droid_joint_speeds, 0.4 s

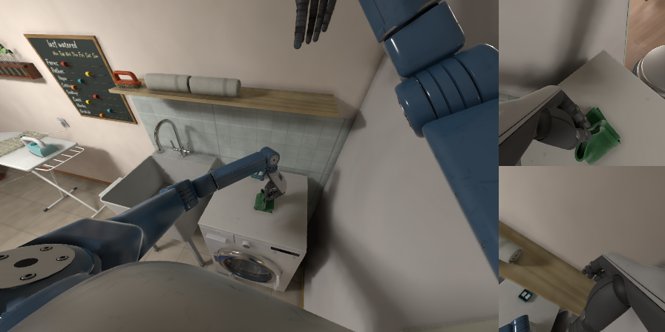R joints 103 -5 -44 58 40 -111 43, 828 102 816, 0 0 -100, 100 0 0, 136, tips 21 -16 175, 30 148 177, 6 149 178, -18 150 173, -40 147 146. L joints 48 23 -55 76 59 -83 -46, 753 139 87, -3 39 -92, -8 92 39, 0, tips 23 -56 178, 31 -76 180, 5 -70 178, -18 -70 173, -39 -73 155. Torso joints 598. Camera 141 31 869, 70 26 -67, 34 -94 0

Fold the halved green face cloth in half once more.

[0.00, 0.00, 0.00, 0.00, 0.00, 0.00, 0.00, 0.00, 0.000, 0.000, 0.000, 0.000, 0.000, 0.000, 0.000, 0.000, 0.000, 0.000, 0.000, 0.000, 0.000, 0.000, 0.000, 0.05, -0.21, -0.17, -0.26, -0.21, -0.01, 0.06, 1.00, 0.000, 0.000, 0.000, 0.000, 0.000, 0.000, 0.000, 0.000, 0.000, 0.000, 0.000, 0.000, 0.000, 0.000, 0.000, 0.000]
